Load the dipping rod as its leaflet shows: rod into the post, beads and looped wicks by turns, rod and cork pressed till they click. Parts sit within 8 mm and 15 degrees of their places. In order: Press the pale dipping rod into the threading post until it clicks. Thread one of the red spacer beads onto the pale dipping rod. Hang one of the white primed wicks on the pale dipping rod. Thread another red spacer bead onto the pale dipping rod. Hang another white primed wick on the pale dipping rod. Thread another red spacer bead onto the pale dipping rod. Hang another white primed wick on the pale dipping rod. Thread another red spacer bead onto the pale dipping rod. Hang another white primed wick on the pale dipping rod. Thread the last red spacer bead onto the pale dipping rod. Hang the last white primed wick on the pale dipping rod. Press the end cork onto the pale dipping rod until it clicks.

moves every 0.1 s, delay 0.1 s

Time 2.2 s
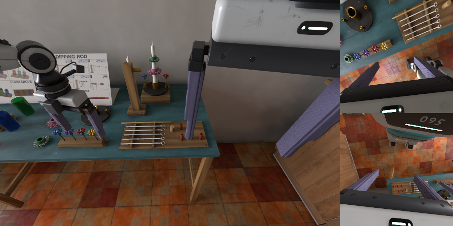C543 R526548280500600500402500522128e597495259 L425601326500600500598500479128e379510271

hold
B504500503
B515500512
B530501523
B543501533
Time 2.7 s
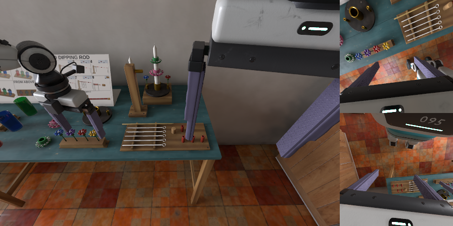C543 R526548280500600501402500522128e597495257 L425601327500600501598500479128e379510272

L499502502 B552502541
B557502545
R499500500 B558502545
B554502542
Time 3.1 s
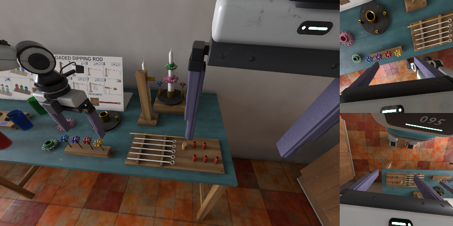C543 R526548280500600500402500522128e597495254 L424601326500600500598500479128e379510270

B546502537
B535501528
B522501518
L501499499
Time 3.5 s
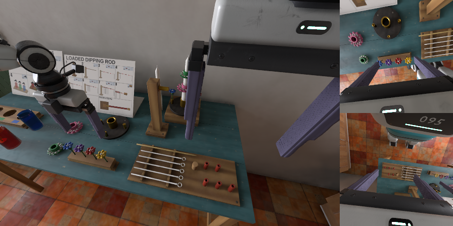C544 R526549280500600500402500522128e597495257 L424601326500600500598500479128e379510270

hold
hold
hold
hold
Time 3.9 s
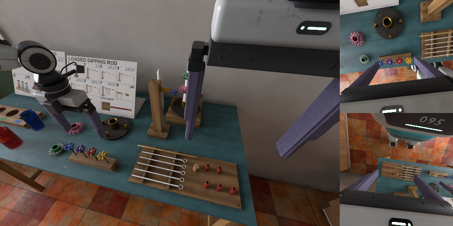C543 R526548280500600500402500522128e597495259 L425601327500600500598500479128e379510272

L500500500
hold
hold
hold
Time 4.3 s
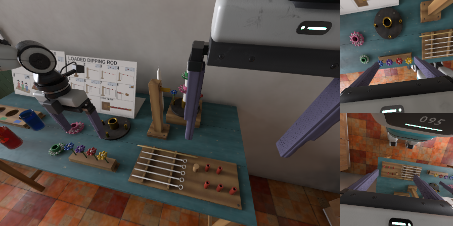C543 R526548280500600500402500522128e597495259 L425601326500600500598500479128e379510271

R496509506500501501460
R492518513500504502460
R488527520501511505460
R484533525501519509500
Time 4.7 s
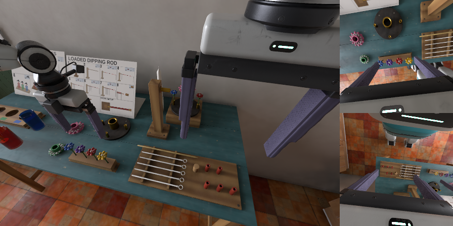C543 R523554284497600500404497526128e596496261 L425601326500600500598500479128e379510271

R482537528501525513460
R481538530500529516460e511520505
R480539531498530517460e511521505
R480539531496530517460
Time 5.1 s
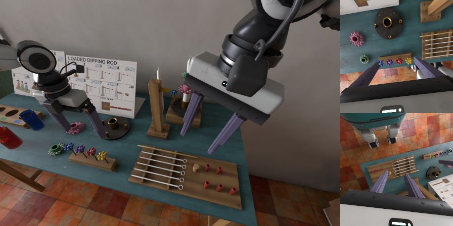C543 R515570296479598504423481561048e598504265 L425601326500600500598500479128e379510271

R480538531494530518476
R480538531493530519500
R480538531492529519500
R480538531490528519500
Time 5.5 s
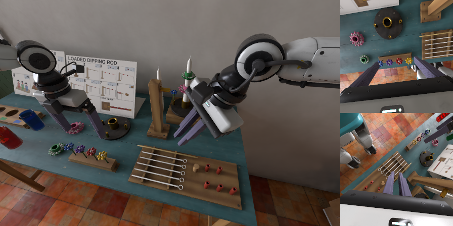C543 R506587309457590509464474590015e601517269 L425601326500600500598500479128e379510271

R481538530488527519500
R482539530487526519500
R483541528487523518500e495539507
R485542525488518515500e490541507
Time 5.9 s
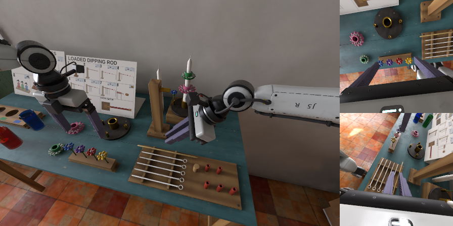C543 R498605322438577513507489599015e601534273 L425601326500600500598500479128e379510271

R489542520493511509500
R492540515498505504500
R495533509500502502500
R498525505
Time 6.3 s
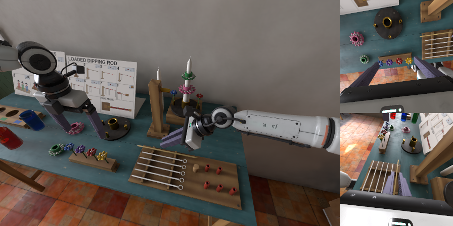C543 R493623330431571515522500598015e596551276 L425601326500600500598500479128e379510271

R499516502
R500510501
hold
R500502500
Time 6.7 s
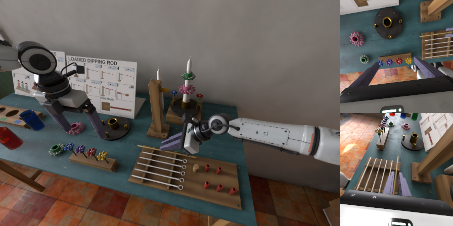C543 R493630331431570516522500598015e594557275 L425601326500600500598500479128e379510271

hold
hold
hold
R500509500
R500518500
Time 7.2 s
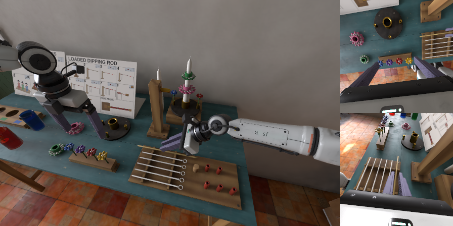C543 R493630331431570516522500598015e594557275 L425601326500600500598500479128e379510271

R500519501
R500514501
R500508500
hold
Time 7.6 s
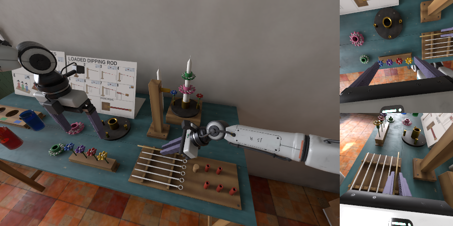C543 R493637331431570516522500598015e592562275 L425601326500600500598500479128e379510271

hold
R500500500500500499485
hold
R500500500500500500500
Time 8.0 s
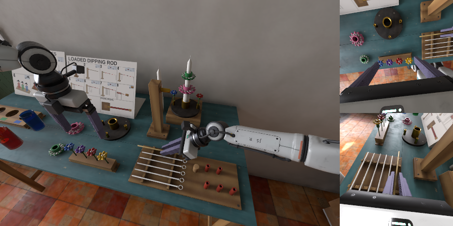C543 R492638331431571516522500598015e592562275 L425601326500600500598500479128e379510271

hold
hold
hold
R501489500
R503476501
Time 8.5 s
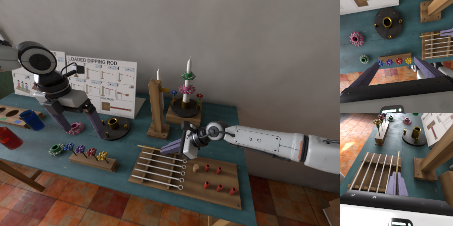C543 R493638331431571516522500598004e592562275 L425601326500600500598500479128e379510271

R507464502
R512458504
R519456507
R526458510
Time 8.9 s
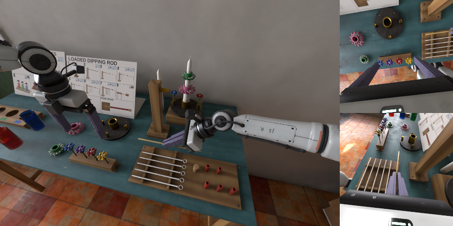C543 R496623332431571516522499597004e597553275 L425601326500600500598500479128e379510271

R532461514
R536464516
R537466516e513485492
R537467516
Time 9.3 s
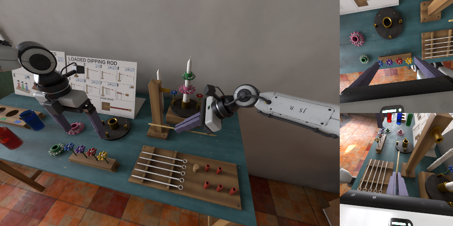C543 R509606338431571516522500597004e604546271 L425601326500600500598500479128e379510271

R537466517
R537466517
R534469516
R530471515
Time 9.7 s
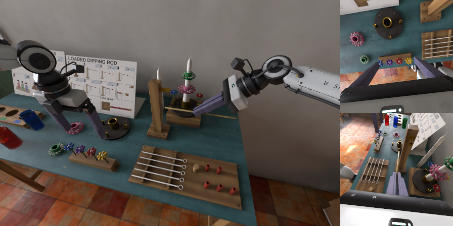C543 R526590345431571516522500598004e608540268 L425601326500600500598500479128e379510271

R518475513
R506480511
R498489508
R495496505
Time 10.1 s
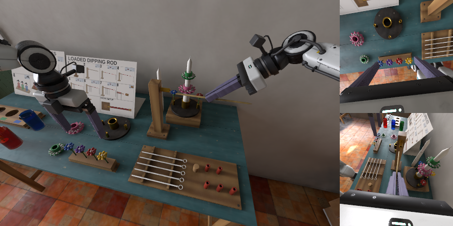C543 R534579351431571515522500598004e606536270 L425601326500600500598500479128e379510271

R496499502
R498500501
hold
hold
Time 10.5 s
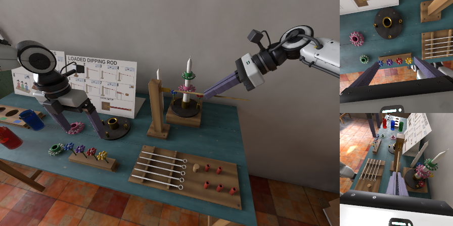C543 R533578352431571516522500598004e605535271 L425601326500600500598500479128e379510271

hold
R497500500
R494500500
R493501500
R493500501
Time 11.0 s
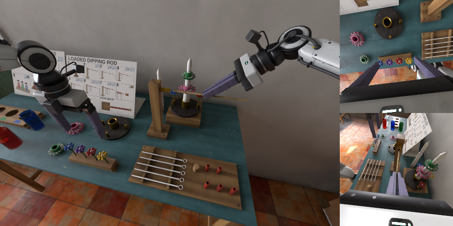C543 R531578352431571516522500598004e604535271 L425601326500600500598500479128e379510271

R494500502
R494500502
R493500502
R493500502
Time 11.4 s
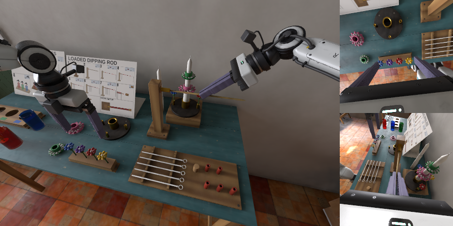C543 R529578353431571516522500598004e603535272 L425601326500600500598500479128e379510271

R491500502
R489500502
R489500502
R491500502
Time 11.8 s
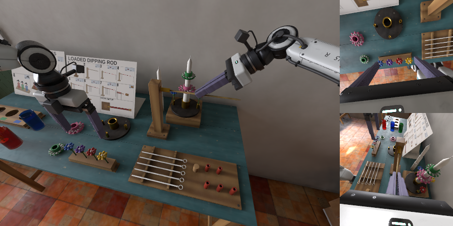C543 R525578353431571516522500598004e600535274 L425601326500600500598500479128e379510271

R491500502
R492500502
R493500502
R493500502
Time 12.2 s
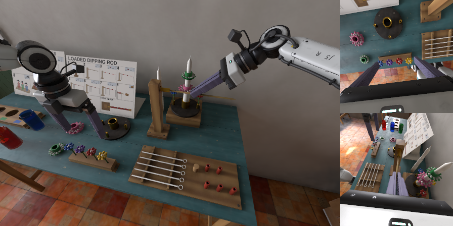C543 R521578354431571516522500598004e598535275 L425601326500600500598500479128e379510271

R492500502
R490500502
hold
hold
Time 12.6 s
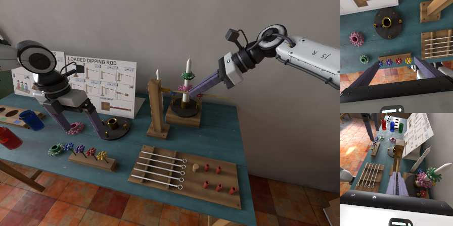C543 R520578355431571515522500598004e596535276 L424601327500600500598500479128e379510272

hold
R494501501
R497501501
R500500500
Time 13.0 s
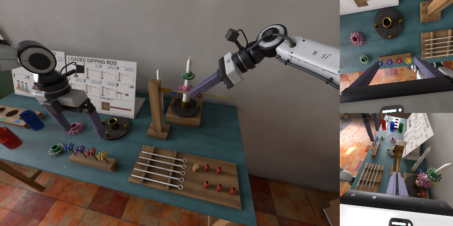C543 R520578355432571516522500597004e597535276 L424601326500600500598500479128e379510271

R502500499
R503500500
hold
hold
R502500500 L501500500
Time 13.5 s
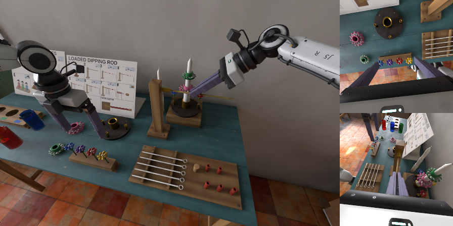C543 R521578354431571516522500598004e598535276 L425601326500600500598500479128e379510271

R500500500500500501528
hold
R500500500
hold
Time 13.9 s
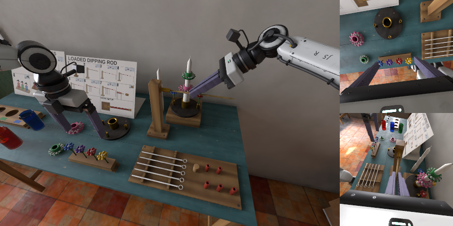C543 R520578354431571516522500597019e597535276 L425601326500600500598500479128e379510271

hold
hold
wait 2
R504490497
R509481492e509487494
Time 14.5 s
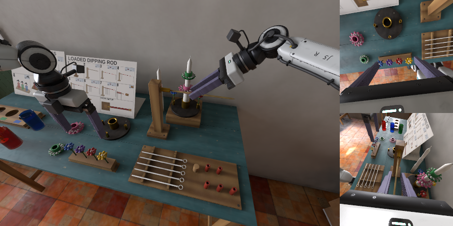C543 R520578354431571516522500598032e598535276 L425601326500600500598500479128e379510271

R517481480
R523488468
R525497460
R525505455
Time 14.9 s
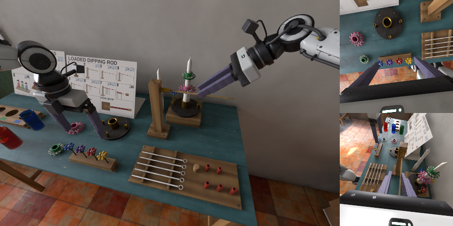C543 R527571346431571516523500597032e607531268 L425601326500600500598500479128e379510271

R525513454
R524518455
R523524457
R521529459e523510460
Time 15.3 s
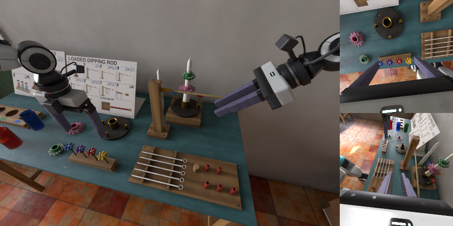C543 R538576327431570517523499597032e623534251 L425601326500600500598500479128e379510271

R518534462
R516538465
R516541467
R515541468
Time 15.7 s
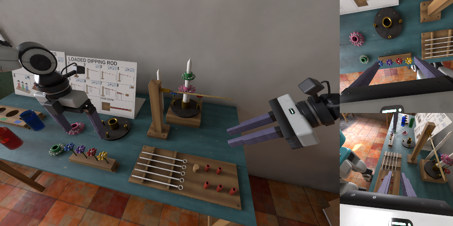C543 R546591310431570516523500597032e632540235 L425601326500600500598500479128e379510272

R515542469
R514542470
R512542475
R509540480
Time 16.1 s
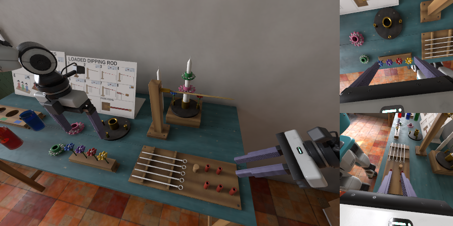C543 R553609296431570516522500597032e635545221 L425601326500600500598500479128e379510272

R506534487
R504526494
R501517498
R500510499
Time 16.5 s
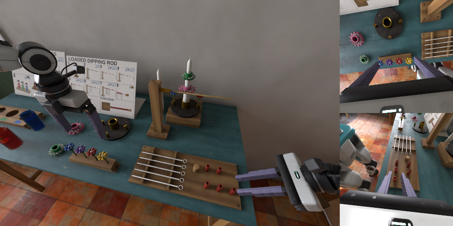C543 R556624290431570516522500598032e635549218 L425601326500600500598500479128e379510272

hold
R500501500
hold
hold
R498510501e500500505
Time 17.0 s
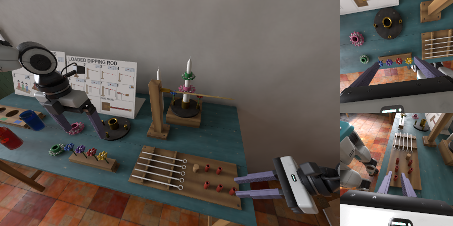C543 R556627290431570516522500598032e635550218 L425601326500600500598500479128e379510272

R496520501
R497521502
R498517500
R499510500
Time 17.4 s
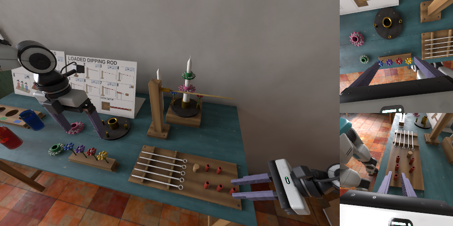C543 R555633290431570515522500598032e634551222 L425601326500600500598500479128e379510271

hold
hold
R501500500500500499468
hold
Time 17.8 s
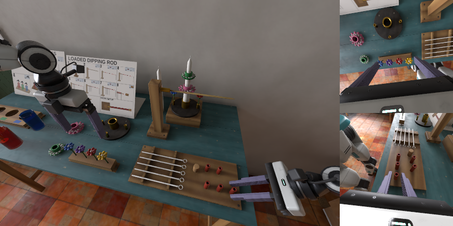C543 R554635290431570516522500598032e634552222 L425601326500600500598500479128e379510271

hold
hold
hold
hold
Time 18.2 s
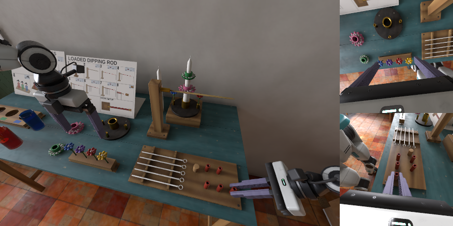C543 R555636290431571516522500598015e634552223 L425601326500600500598500479128e379510271

hold
hold
R500488500
R500476500499502501500
R501466502493507502500
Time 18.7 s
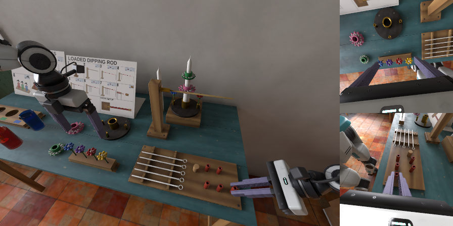C543 R555632290431571516523500597015e634551222 L425601326500600500598500479128e379510271

R501460505486514504500
R503461510476524506500
R506466515469532507500
R508471519465535508500e500488509
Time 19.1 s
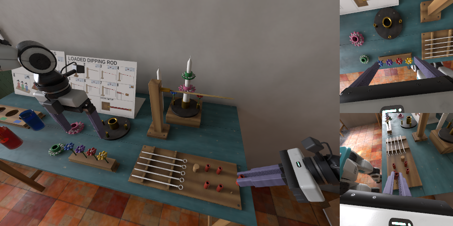C543 R556616294431571516548528583015e635546219 L425601326500600500598500479128e379510271

R510476523464536509500e499487514
R511479526464537509500
R511480527465537508500
R511481527465536508500
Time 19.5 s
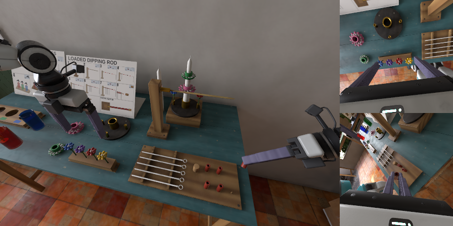C543 R560605304431571515572566521015e634541225 L425601326500600500598500479128e379510271

R512482527465536508500
R512482528465537508500
R512481528465537508500
R512481527464537508500
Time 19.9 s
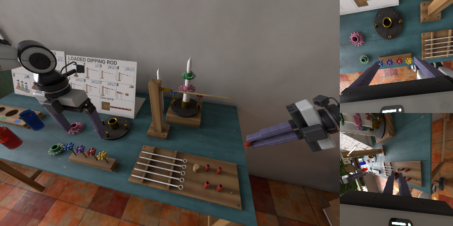C543 R565596316431570516554565447015e632537233 L425601326500600500598500479128e379510271

R512481527464536508500e489483524
R512481528465536508500
R511481529466535507500
R509480531472530506500
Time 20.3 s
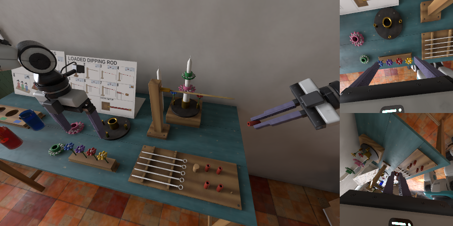C543 R571588328431570516505526404015e628530243 L425601326500600500598500479128e379510271

R506479533479522504500
R499483528489512502500
R493489521497504501500
R492494512
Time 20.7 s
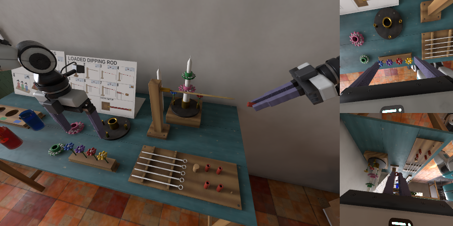C543 R572580341431571516477500403015e620526254 L425601326500600500598500479128e379510271

R494498506
R497499503
R499500501
R499500500
